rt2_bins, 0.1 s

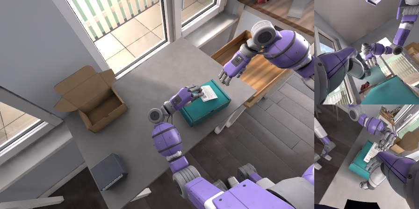R 497 -148 144, 1 -17 -98, -3 98 -17, 44, tips 15 17 125, 21 76 125, 4 76 125, -13 77 121. L 504 22 150, 3 -90 -42, -2 42 -91, 0, tips 15 -40 124, 21 -50 125, 4 -53 124, -12 -47 121. Base. Camera 229 276 795, 45 -8 -89, -44 -89 -14

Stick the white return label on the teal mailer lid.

0 127 143 124 128 128 128 137 128 128 128 128 128 128 128 128 128 128 128 128 128 131 121 134 128 128 253 128 128 128 128 128 128 128 128 128 128 128 128 128 128 128
